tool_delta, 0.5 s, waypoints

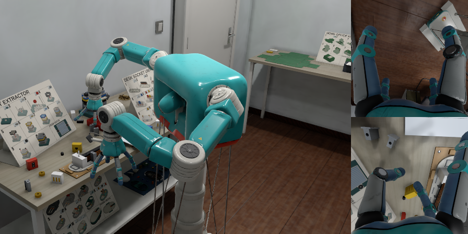R -368 795 1659, -5 100 3, 19 4 -98, 26, tips 0 -20 123, 93 0 111, 0 20 123, -95 0 110. L -181 694 1064, 0 100 0, -44 0 90, 126, tips 0 73 123, 73 0 123, 0 -73 123, -73 0 123. Base. Camera 912, 2 41 91, 100 -4 0

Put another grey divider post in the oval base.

R504429526496504467499t500500500i503500497m500500500r498500498 L500500500 B500500500
